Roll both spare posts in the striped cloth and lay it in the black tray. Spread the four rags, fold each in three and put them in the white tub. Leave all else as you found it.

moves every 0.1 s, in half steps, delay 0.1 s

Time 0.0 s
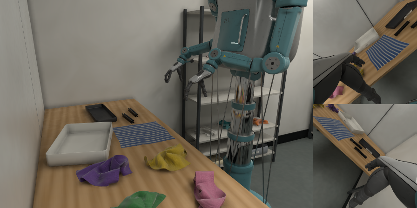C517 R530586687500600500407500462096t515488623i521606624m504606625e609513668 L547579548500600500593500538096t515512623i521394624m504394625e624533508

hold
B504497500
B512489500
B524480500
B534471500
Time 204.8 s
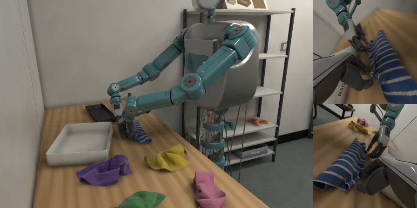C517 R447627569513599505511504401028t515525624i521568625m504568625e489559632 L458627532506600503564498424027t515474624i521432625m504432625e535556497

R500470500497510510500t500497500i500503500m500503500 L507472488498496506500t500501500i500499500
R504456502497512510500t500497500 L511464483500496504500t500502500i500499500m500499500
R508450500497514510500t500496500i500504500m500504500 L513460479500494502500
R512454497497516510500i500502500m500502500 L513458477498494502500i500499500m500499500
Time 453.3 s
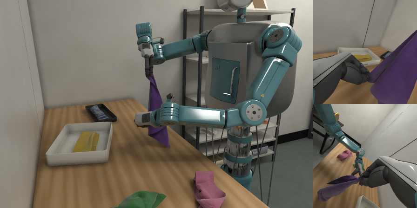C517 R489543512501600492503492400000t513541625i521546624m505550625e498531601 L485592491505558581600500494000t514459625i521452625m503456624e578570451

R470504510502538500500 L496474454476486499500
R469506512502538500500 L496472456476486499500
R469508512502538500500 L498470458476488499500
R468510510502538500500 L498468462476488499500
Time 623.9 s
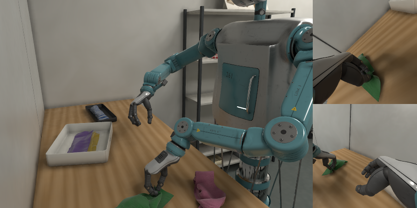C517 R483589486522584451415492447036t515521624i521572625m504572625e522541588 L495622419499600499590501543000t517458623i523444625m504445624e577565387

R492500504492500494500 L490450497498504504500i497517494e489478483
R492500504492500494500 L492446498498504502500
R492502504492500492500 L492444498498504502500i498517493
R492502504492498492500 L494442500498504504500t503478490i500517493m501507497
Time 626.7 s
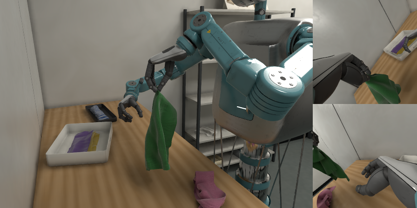C517 R473584490554543428420500440036t515521624i521572625m504572625e522550582 L497540432483599499598517504000t514457623i524447625m505446625e560533376

L500500500
hold
hold
hold
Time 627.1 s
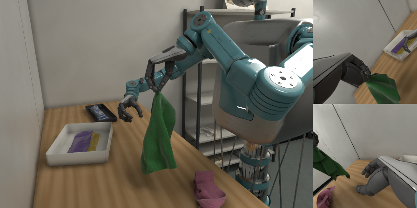C517 R473584490554543428420500440036t515521624i521572625m504572625e522550582 L497540432483599500598517504000t514457623i524447625m505446625e560532376

B500499500
B497492500
B491480501
L500500506 B485467501
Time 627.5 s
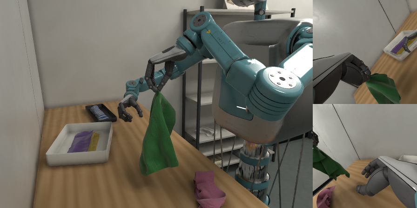C517 R473584492554544428420500440036t515521624i521572625m504572625e522550583 L497541433483599500598517504000t514457623i524447625m505446625e560532377

B481457501
B478450502
B476445502
B476445502
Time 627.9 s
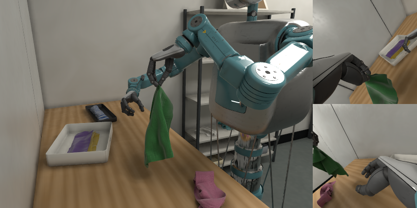C517 R474584513555544428421500439036t515521624i521572625m504572625e522550602 L498541455483599500598517504000t514457623i524447625m505446625e561533396

B477448502
B480454502
B484464501
B490476501
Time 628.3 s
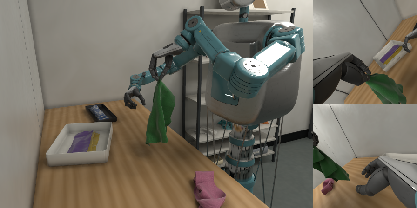C517 R475584537555543429421500439036t515521624i521572625m504572625e522550626 L499540479483599499598517505000t514457623i524447625m505446625e562533421

B495488500
hold
hold
hold
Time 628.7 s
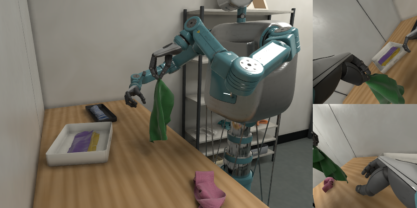C517 R475584542555543429421500439036t515521624i521572625m504572625e522550634 L499541484483599499598517505000t514457623i524447625m505446625e562533428

hold
hold
hold
hold
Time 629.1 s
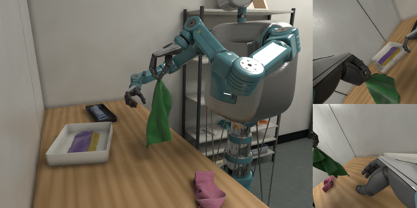C517 R475584541555543429421500439036t515521624i521572625m504572625e522550633 L499541483483599499598517505000t514457623i524447625m505446625e562533428

hold
hold
hold
hold
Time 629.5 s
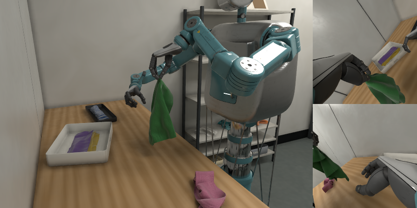C517 R475584541555543429421500439036t515521624i521572625m504572625e522550633 L499541483483599499598517505000t514457623i524447625m505446625e562533428

hold
hold
hold
hold
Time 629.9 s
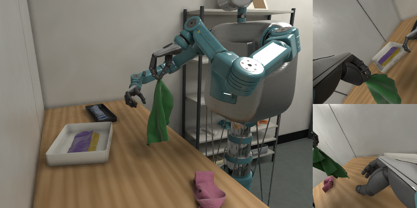C517 R475584541555544429421500439036t515521624i521572625m504572625e522550633 L499541483483599499598517505000t514457623i524447625m505446625e562533428

hold
hold
hold
hold
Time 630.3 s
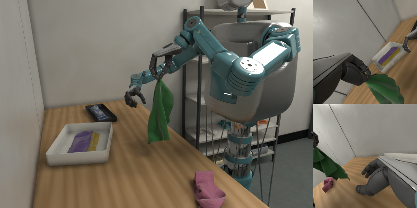C517 R475584541555544429421500439036t515521624i521572625m504572625e522550633 L499541483483599499598517505000t514457623i524447625m505446625e562533428

hold
hold
hold
hold
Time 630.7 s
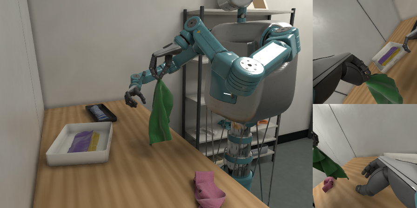C517 R475584541555544429421500439036t515521624i521572625m504572625e522550633 L499541483483599499598517505000t514457623i524447625m505446625e562533428

hold
hold
hold
hold
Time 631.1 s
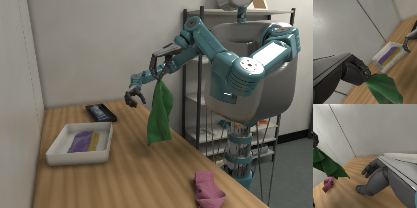C517 R475584541555544429421500439036t515521624i521572625m504572625e522550633 L499541483483599499598517505000t514457623i524447625m505446625e562533428

hold
hold
hold
hold
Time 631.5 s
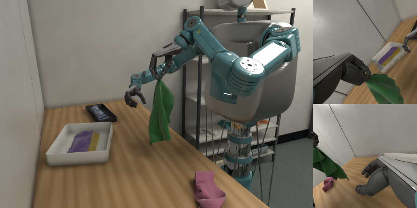C517 R475584541555544429421500439036t515521624i521572625m504572625e522550633 L499541483483599499598517505000t514457623i524447625m505446625e562533428

hold
hold
hold
hold
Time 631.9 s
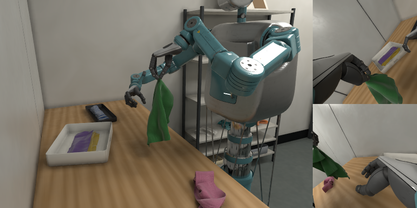C517 R475584541555544429421500439036t515521624i521572625m504572625e522550633 L499541483483599499598517505000t514457623i524447625m505446625e562533428

hold
hold
hold
hold
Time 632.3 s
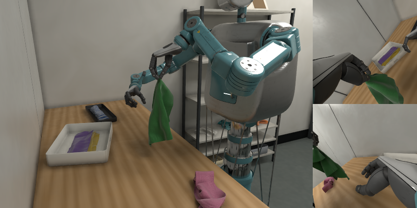C517 R475584541555544429421500439036t515521624i521572625m504572625e522550633 L499541483483599499598517505000t514457623i524447625m505446625e562533428

hold
hold
hold
hold
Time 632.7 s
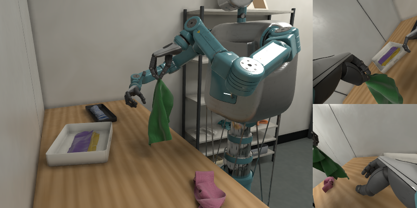C517 R475584541555544429421500439036t515521624i521572625m504572625e522550633 L499541483483599499598517505000t514457623i524447625m505446625e562533428

hold
hold
hold
hold
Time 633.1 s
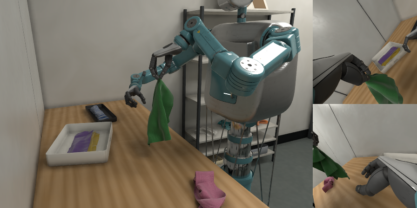C517 R475584541555544429421500439036t515521624i521572625m504572625e522550633 L499541483483599499598517505000t514457623i524447625m505446625e562533428

hold
hold
hold
hold
R504496494500496500500 L502500506500502500500
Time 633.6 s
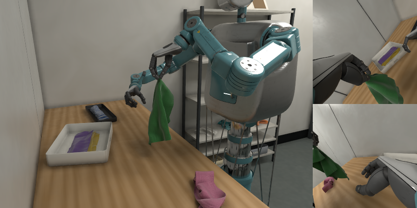C517 R475584541555544429421500439036t515521624i521572625m504572625e522550633 L499541483483599499598517505000t514457623i524447625m505446625e562533428

R509492489500492498500 L507500512500504500500
R513490485498488498500 L509500518500506498500
R513490483498488498500 L509500520500506498500
R513490481498486498500 L509500522500508498500
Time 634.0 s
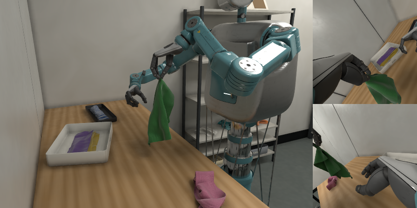C517 R477583539560543432425500434036t515521624i521572625m504572625e521550632 L501541486484599500599516502000t514457623i524447625m505446625e562533429

R515488479498486498500 L511500523500508498500
R517486477498484498500 L511500523500508498500
R519486477498484496500t500501500i500499500 L511500523500508498500
R519488477498484496500m500499500 L511500525500510498500
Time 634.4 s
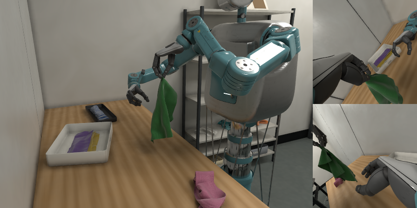C517 R480581535566541437431500428036t515521624i521572625m504572625e519551628 L503541490485599500599515497000t514457623i524447625m505446625e560533431

R519488477498484498500m500499500 L511498525500510498500
R517486477498482498500 L513498525500508498500
R517486477500482498500 L513500525500508498500
R517486477500484496500 L511500525500510498500
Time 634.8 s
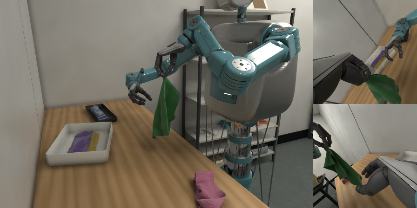C517 R484577530575538446442500419034t515522624i521571625m504571625e516552623 L506540496487599501599514490000t514457623i524447625m505446625e558533433

R519486477498484496500 L511500525500510498500
R519486479498484498500t500501500 L511500525500508498500
R517486479498484498500 L511500523500508498500
R515488481498486498500 L509500522500508498500
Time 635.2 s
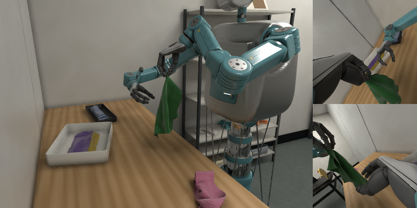C517 R488575527581536454450501413034t515522624i521571625m504571625e513552618 L508541501488599502598512484000t514457623i524447625m505446625e556533435

R515490481498488498500 L509500520500506498500
R513490483498488498500i500499500m500499500 L509500518500506498500
R511492485500490498500 L507500516500506498500
R506496492 L504500508
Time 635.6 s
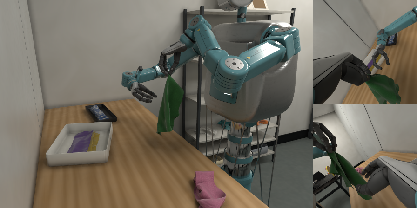C517 R492572523586534462460500408033t516523624i521571625m504571625e511552613 L510541505489599502597511479000t514457623i524447625m505446625e555532438

R502498496500498500500
hold
hold
hold
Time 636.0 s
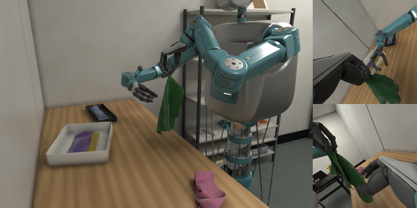C517 R492572522587534464461500408032t516523624i521570625m504570625e510552611 L511541506490599502597510478000t514457623i524447625m505446625e554532438

hold
hold
hold
hold
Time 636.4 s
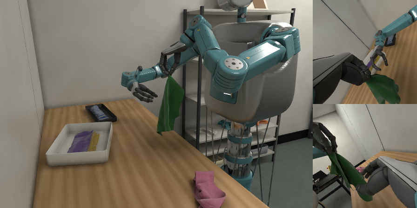C517 R492572522587534464461500408032t516523624i521570625m504570625e510552611 L511541506490599502597510478000t514457623i524447625m505446625e554532438

hold
hold
hold
hold
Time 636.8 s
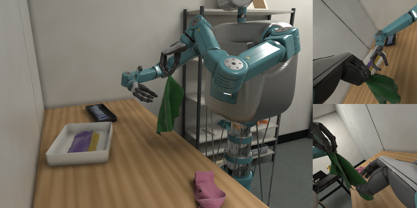C517 R492572522587534464461500408032t516523624i521570625m504570625e510552611 L511541506490599502597510478000t514457623i524447625m505446625e554532438

hold
hold
hold
hold
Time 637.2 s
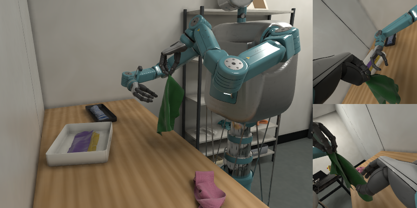C517 R492572522587534464461500408032t516523624i521570625m504570625e510552611 L511541506490599502597510478000t514457623i524447625m505446625e554532438

hold
hold
hold
hold
hold
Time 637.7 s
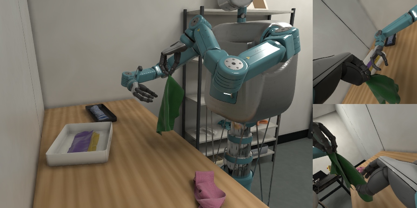C517 R492572522587534464461500408032t516523624i521570625m504570625e510552611 L511541506490599502597510478000t514457623i524447625m505446625e554532438

hold
hold
hold
hold
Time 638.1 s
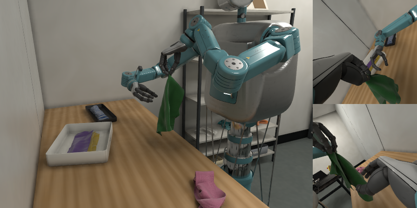C517 R492572522587534464461500408032t516523624i521570625m504570625e510552611 L511541506490599502597510478000t514457623i524447625m505446625e554532438

hold
hold
R508506506498506498500
R518510509496512494500e520506537
R527512513496518492500 L500500500
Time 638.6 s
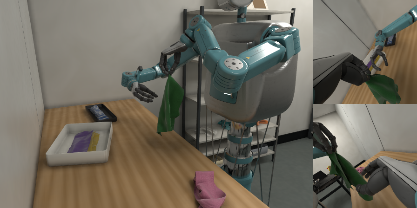C517 R492572522586534463461500408032t516523624i521570625m504570625e511553613 L511541506490599502597510478000t514457623i524447625m505446625e554532438

R529512513496520492500
R529514511496520492500
R528514509496522492500
R526512507493524490500
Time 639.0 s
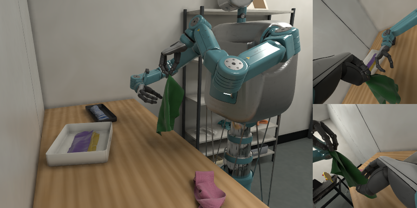C517 R498575524582528450448499415032t516523624i521570625m504570625e518555622 L511541506490599502597510478000t514457623i524447625m505446625e555532438

R526512505493524490500
R526512499494522492500
R524510495494520492500
R523508487494518492500
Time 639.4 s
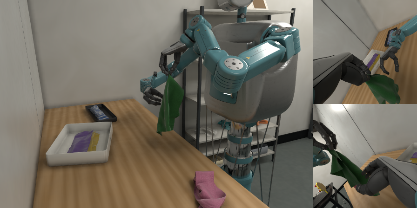C517 R503577524574521436434500425032t516523624i521570625m504570625e526557630 L511541506490599502597510478000t514457623i524447625m505446625e555532438

R523506479494514494500
R523504475496510496500
R521504477498506496500
R519504481
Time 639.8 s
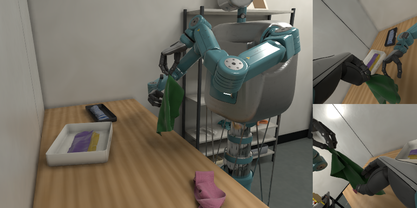C517 R508578520567515427427500432032t516523624i521570625m504570625e531560631 L511541506490599502597510478000t514457623i524447625m505446625e555532438

R517506481
R515504483
R513502485
hold
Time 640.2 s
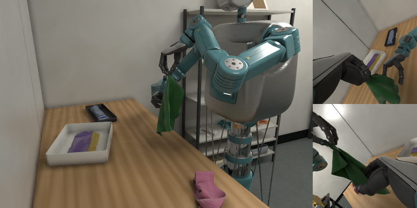C517 R511579516567514427426500433032t516523624i521570625m504570625e532562630 L511541506490599502597510478000t514457623i524447625m505446625e555532438

hold
hold
hold
hold
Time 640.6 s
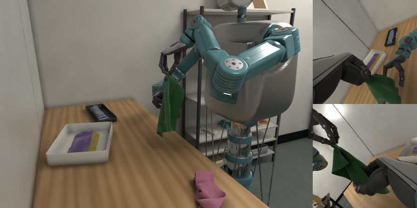C517 R512579515567514427426500433032t516523624i521570625m504570625e532562629 L511541506490599502597510478000t514457623i524447625m505446625e554532438

hold
hold
hold
hold
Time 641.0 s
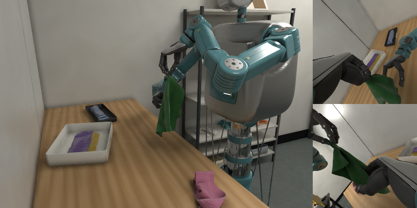C517 R512579515567514427426500433032t516523624i521570625m504570625e531562629 L511541506490599502597510478000t514457623i524447625m505446625e555532438

hold
hold
hold
hold
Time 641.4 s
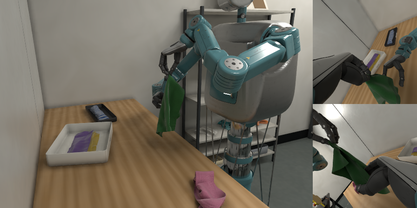C517 R512579515567514427426500433032t516523624i521570625m504570625e531562629 L511541506490599502597510478000t514457623i524447625m505446625e555532438

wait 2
Rt500502500i500498500m500498500
R500500498t500504500i500497500m500499500
R498500498t500502500i500498500m500498500
R498500498t500503500i500498500
R498500498t500510497i500493498m500496499
R498500498t499504500i500495500m500496500
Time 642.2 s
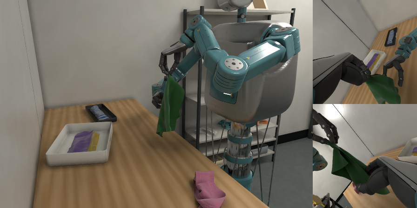C517 R512579515567514427426500433027t516526624i521568625m504568625e531562629 L511541506490599502597510478000t514457623i524447625m505446625e555532438

R498500498t499503500m500496500
R498500498i500498501m500496500
R498500498t500502500i500497500m500496500
R498500498t500501500i500498500m500499500
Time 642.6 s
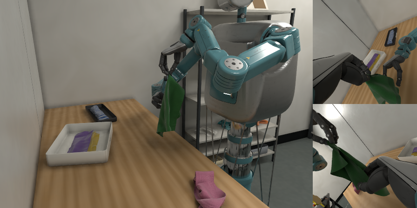C517 R512579515567514427426500433018t515531624i521563625m504564625e531563629 L511541506490599502597510478000t514457623i524447625m505446625e555532438

R498500498t501510497i500493498m500497499
R498500498t500503500i500496500m500496500
R498500498t500502501
R498500498i500498501m500497501
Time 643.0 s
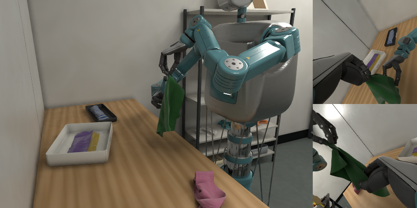C517 R511579514567514427426500433007t516537623i521557624m504560624e531563628 L511541506490599502597510478000t513457623i524447625m505446625e555532438

R498500498t500502501i500496501m500496501
R498500498t500504500i500495500m500495500
Rt500505500i500494500m500495500
Rt500505500i500493499m500494500
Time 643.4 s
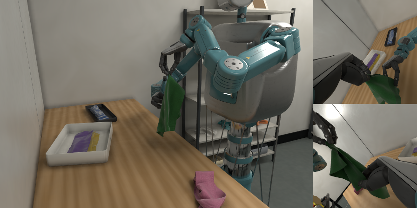C517 R511579514567514427426500433003t515537625i521554626m504555626e530563628 L511541506490599502597510478000t513457623i524447625m505446625e555532438

Rt500505500m500495500
Rt500507499m500494499
Rt500510497i499494498m500496498
Rt501520493i498487495m501494497
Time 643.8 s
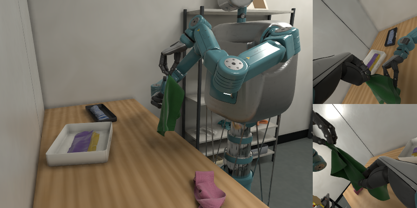C517 R511579514567514427426500433000t515537626i522550626m504551626e530563628 L511541506490599502597510478000t513457623i524447625m505446625e555532438

Rt503529487i497481491m501491494
Rt503531487i497480491m501491495
hold
Rt503529487
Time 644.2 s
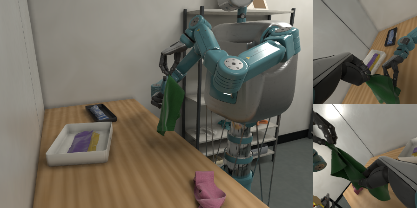C517 R511579514567514427426500433000t515540625i522550625m504548625e530563628 L511541506490599502597510478000t513457623i524447625m505446625e555532438

hold
hold
hold
hold
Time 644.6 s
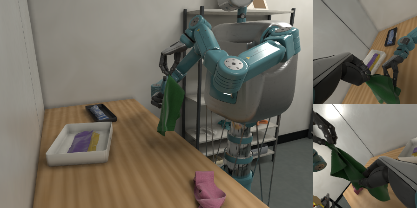C517 R511579514567514427426500433000t515540625i522550625m504549625e530563628 L511541506490599502597510478000t514457623i524447625m505446625e555532438

hold
R494498502502502504500 L496500494500504500500
R486496503506504508500 L493500486500510500500
R482496503509504510500 L491502482500512500500
R480494505511502509500 L489502481500514498500
